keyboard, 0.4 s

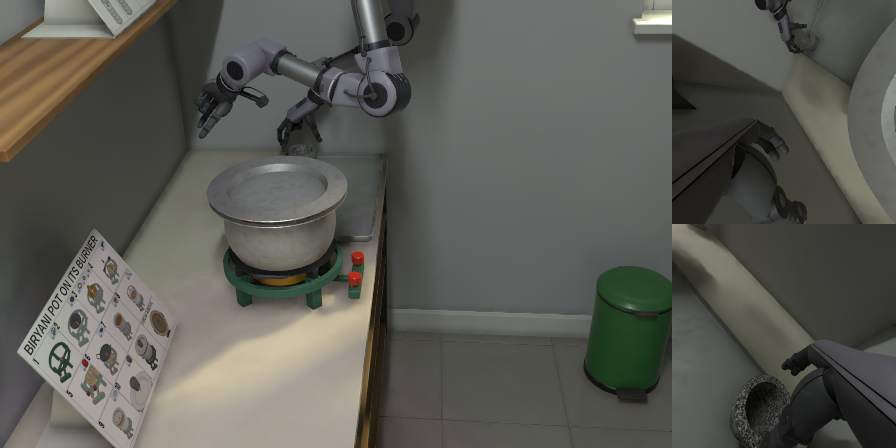R -148 1026 2264, 0 100 3, -99 1 -16, 96, tips 15 -12 123, 26 103 125, 5 106 125, -11 40 66, -27 38 59. L -338 741 1719, -61 77 -20, 11 -16 -98, 64, tips 15 -7 124, 24 -86 125, 5 -86 125, -11 -40 66, -27 -38 59. Base. Camera 1122, -2 51 86, 100 4 0

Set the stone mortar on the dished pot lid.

R> d5 f32 s3 k1 e1 x1 thumb 0 5 1 index 0 -4 1 middle 0 -3 0
